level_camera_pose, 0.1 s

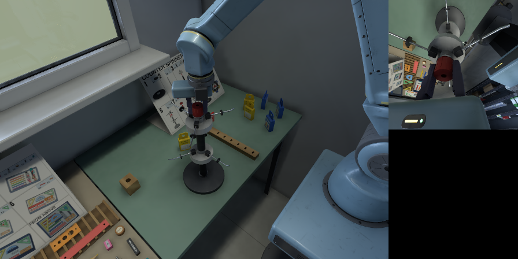R -7 404 510, 0 100 0, 100 0 -3, 30. Base. Camera 738, -6 69 72, 100 8 0
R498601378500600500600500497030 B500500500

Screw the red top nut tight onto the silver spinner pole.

R497601376500600499587500451000
